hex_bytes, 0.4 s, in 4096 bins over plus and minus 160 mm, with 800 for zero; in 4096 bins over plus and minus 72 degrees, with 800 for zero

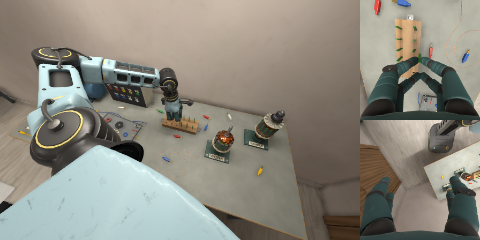R 436 61 -169, 0 100 0, -74 0 67, 112, tips 19 -66 131, 19 66 131, -19 66 131, -19 -66 131. L -20 526 396, 11 99 -2, -23 0 -97, 2, tips 19 8 131, 19 -10 131, -19 -5 130, -19 7 130. Base. Head 42 54. Camera 650, 0 81 59, 100 0 0

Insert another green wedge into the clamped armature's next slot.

800800800800800800000800800800800800800800800800800800800B41A646308237EB6FCFFF800800800800800800800800800800800800800800800800800
